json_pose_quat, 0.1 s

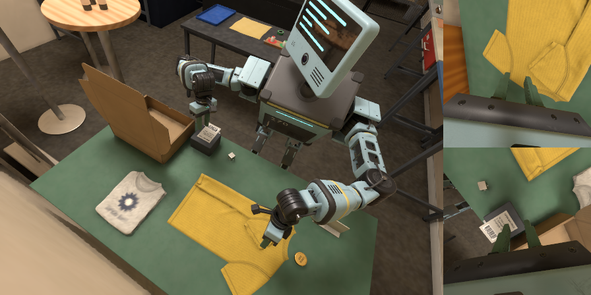R 361 -348 197, 16 11 -98, 92 -37 11, 30. L 666 80 147, 30 0 -95, -95 10 -30, 30. Base. Camera 912 -56 900, -56 -19 -81, -45 89 10
{"right": {"position": [0.361, -0.348, 0.197], "rotation": [0.002, -0.821, -0.562, -0.100], "gripper": 0.030}, "left": {"position": [0.666, 0.080, 0.147], "rotation": [0.113, -0.664, 0.732, -0.099], "gripper": 0.030}, "base": [0.000, 0.000, 0.000]}

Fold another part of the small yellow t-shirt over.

{"right": {"position": [0.360, -0.332, 0.200], "rotation": [-0.001, -0.802, -0.590, -0.097]}, "left": {"position": [0.666, 0.080, 0.148], "rotation": [0.114, -0.664, 0.732, -0.100]}}
